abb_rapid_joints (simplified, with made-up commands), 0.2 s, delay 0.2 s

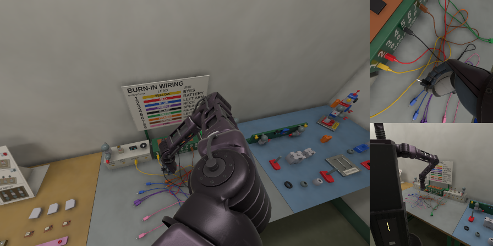R joints 55 67 -108 103 -121 44 17, 350 -297 103, 51 37 -77, -66 -41 -63, 7, tips 12 31 105, 20 49 105, 5 50 105, -9 36 47, -18 35 43. Torso joints 832. Base. Head -60 46. Camera 91 -73 795, 35 -60 -72, -87 -50 0
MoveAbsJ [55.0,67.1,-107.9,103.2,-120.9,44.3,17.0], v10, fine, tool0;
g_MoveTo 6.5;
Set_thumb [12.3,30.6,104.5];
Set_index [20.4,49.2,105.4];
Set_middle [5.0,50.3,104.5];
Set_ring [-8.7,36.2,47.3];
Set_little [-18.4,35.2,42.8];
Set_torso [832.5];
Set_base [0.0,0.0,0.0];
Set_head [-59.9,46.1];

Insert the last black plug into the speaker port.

MoveAbsJ [52.5,53.1,-105.7,88.1,-118.3,35.6,13.9], v400, fine, tool0;
g_MoveTo 0.0;
Set_thumb [15.3,47.5,98.4];
Set_index [18.3,39.0,101.2];
Set_middle [5.0,43.2,101.5];
Set_ring [-9.0,35.6,47.0];
Set_little [-18.1,35.2,42.7];
Set_base [-0.2,-0.1,0.0];
Set_head [-59.8,46.1];
